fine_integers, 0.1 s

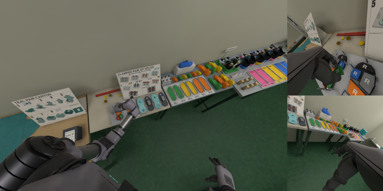R 296 -373 251, 0 0 -100, 100 0 0, 96, tips 15 -12 123, 26 105 124, 5 106 125, -16 106 122, -40 102 103. L 352 358 81, 1 0 -100, 35 -93 0, 10, tips 15 -28 125, 22 -63 126, 5 -43 69, -12 -41 61, -27 -39 55. Base. Head 32 64. Camera 213 33 949, 37 23 -90, 53 -85 0
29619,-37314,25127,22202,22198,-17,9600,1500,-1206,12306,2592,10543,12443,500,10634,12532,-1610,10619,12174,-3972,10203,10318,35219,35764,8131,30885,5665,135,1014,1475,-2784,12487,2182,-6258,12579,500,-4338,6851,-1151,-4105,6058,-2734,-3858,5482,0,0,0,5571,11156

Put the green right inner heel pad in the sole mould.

29614,-37276,25105,22209,22219,0,9600,1499,-1201,12307,2591,10539,12445,500,10631,12533,-1610,10615,12175,-3972,10200,10320,34501,30842,8031,29416,10936,10,0,1578,-3373,12379,2190,-5655,12420,500,-4334,6906,-1138,-4109,6050,-2710,-3864,5475,-10,6,-1,5569,11157
